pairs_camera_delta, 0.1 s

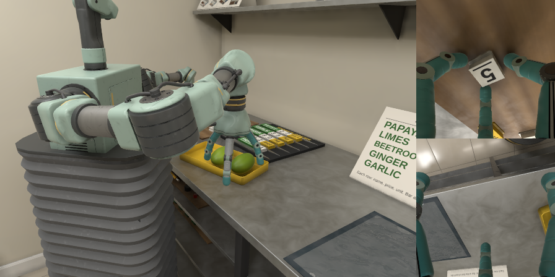R 60 67 763, 0 93 36, 21 -35 91, 142, tips 0 -82 147, 71 41 147, -71 41 147. L -108 -127 1722, 0 93 36, 79 -22 57, 53, tips 0 35 146, 30 -17 146, -30 -17 147. Base. Camera 523, 0 -93 -36

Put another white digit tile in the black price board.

R: position x=+0 y=+0 z=+0 | L: position x=+0 y=+0 z=+0 grip=-21 thumb thumb_x=+0 thumb_y=-11 thumb_z=+0 index index_x=-10 index_y=+6 index_z=+0 middle middle_x=+10 middle_y=+6 middle_z=+0 | base forward=+0 left=+0 turn_left=+0.0
